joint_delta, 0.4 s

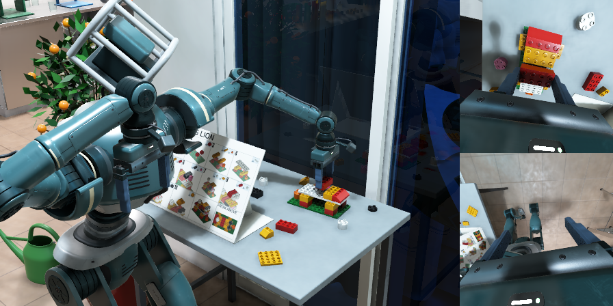R joints 130 54 -84 123 -48 107 -104, 279 -198 436, 0 0 -100, 1 -100 0, 110. L joints 62 97 -87 80 98 -66 -23, 290 648 99, 1 0 -100, -6 -100 0, 62. Torso joints 378. Base. Camera 1009 -970 988, -51 76 -41, 83 55 -3

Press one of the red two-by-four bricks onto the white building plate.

L495495497497497502501490 B500500500
